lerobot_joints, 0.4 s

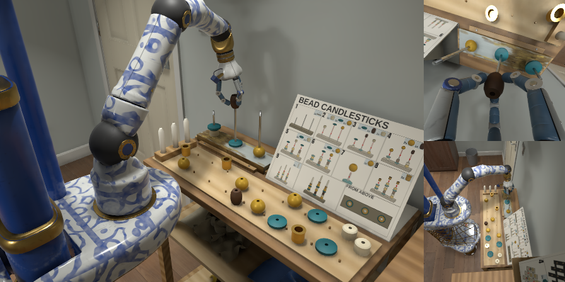R joints -5 35 19 80 -23 64 -44, 596 127 216, 13 -14 -98, 27 96 -10, 32, tips 0 -24 146, 21 12 146, -21 12 146. Torso joints 501. Base. Camera -252 -702 688, 58 66 -47, 74 -67 -4
{"j1.pos": -5.3, "j2.pos": 35.0, "j3.pos": 19.1, "j4.pos": 80.1, "j5.pos": -23.3, "j6.pos": 64.0, "j7.pos": -44.3, "grip.pos": 22, "thumb_x.pos": 0.0, "thumb_y.pos": -23.8, "thumb_z.pos": 146.4, "index_x.pos": 20.7, "index_y.pos": 12.0, "index_z.pos": 146.4, "middle_x.pos": -20.9, "middle_y.pos": 12.2, "middle_z.pos": 146.4, "t1.pos": 501.3, "forward.pos": 0.0, "left.pos": 0.0, "turn_left.pos": 0.0}

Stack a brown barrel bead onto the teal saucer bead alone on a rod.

{"j1.pos": -18.4, "j2.pos": 34.0, "j3.pos": 9.4, "j4.pos": 92.9, "j5.pos": -41.7, "j6.pos": 51.9, "j7.pos": -23.2, "grip.pos": 12, "thumb_x.pos": 0.0, "thumb_y.pos": -20.7, "thumb_z.pos": 145.4, "index_x.pos": 18.4, "index_y.pos": 10.8, "index_z.pos": 146.2, "middle_x.pos": -17.8, "middle_y.pos": 9.1, "middle_z.pos": 145.5, "t1.pos": 501.2, "forward.pos": 0.0, "left.pos": 0.0, "turn_left.pos": 0.0}
